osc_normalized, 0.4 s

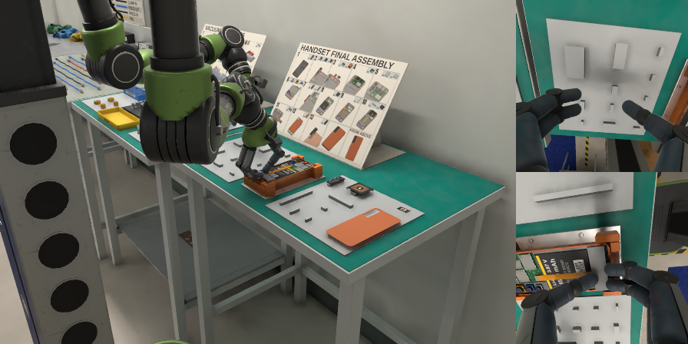R 386 2 32, 5 2 -100, -100 2 -5, 8, tips 0 -13 129, 12 11 130, -12 12 131. L 484 210 78, 0 0 -100, 0 -100 0, 52, tips 0 35 133, 12 -34 134, -12 -34 134. Base. Camera -229 -817 527, 54 73 -43, 80 -60 -2

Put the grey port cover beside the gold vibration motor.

[0.000, 0.000, 0.000, 0.000, 0.000, 0.000, 0.75, 0.000, -0.031, 0.007, 0.000, 0.038, 0.004, 0.000, 0.029, 0.005, 0.000, 0.000, 0.000, 0.000, 0.000, 0.000, 0.16, 0.000, 0.000, 0.000, 0.000, 0.000, 0.000, 0.000, 0.000, 0.000, 0.000, 0.000, 0.000]
